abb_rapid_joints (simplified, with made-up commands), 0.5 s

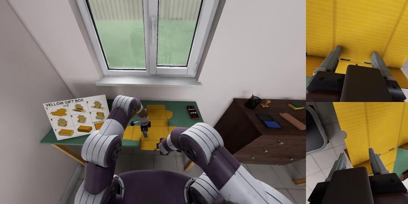R joints -35 -17 84 95 -95 13 38, 333 -57 784, 38 0 -93, 93 0 38, 60. L joints -14 38 32 83 9 27 -84, 465 72 761, 0 -7 -100, -100 0 0, 80. Torso joints 635. Base. Camera 25 2 1515, 72 2 -69, 3 -100 0
T_ROB_R: MoveAbsJ [-35.2,-16.8,84.3,95.0,-95.1,12.6,38.3], v10, fine, tool0;
T_ROB_R: g_MoveTo 59.6;
T_ROB_L: MoveAbsJ [-14.0,37.7,31.7,82.7,8.7,27.0,-83.6], v10, fine, tool0;
T_ROB_L: g_MoveTo 80.0;
Set_torso [634.7];
Set_base [0.0,0.0,0.0];

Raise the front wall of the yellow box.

T_ROB_R: MoveAbsJ [-34.6,-11.4,89.5,86.4,-105.1,12.6,48.2], v80, fine, tool0;
T_ROB_L: MoveAbsJ [-14.0,40.8,29.1,84.1,9.5,24.8,-84.0], v30, fine, tool0;
Set_torso [633.8];
Set_base [0.0,-0.1,0.0];
